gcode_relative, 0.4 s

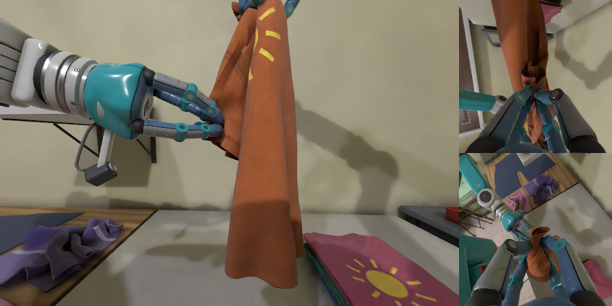R 429 -11 474, 6 63 -77, 26 -76 -60, 7, tips 0 -8 122, 11 0 122, 0 13 121, -6 0 121. L 393 41 316, 34 -91 -24, 61 41 -67, 1, tips 0 4 122, 8 0 127, 0 -10 125, -7 0 128. Base. Head 3 6. Camera 169 5 301, 99 5 -10, 5 -100 0

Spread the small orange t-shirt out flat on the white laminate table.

T1 G91 G1 X-0.5 Y-0.2 Z-1.7 A-0.3 B0.1 C-1.6 S0.0
T2 G91 G1 X-2.5 Y27.9 Z16.0 A2.8 B0.2 C-0.4 S0.0
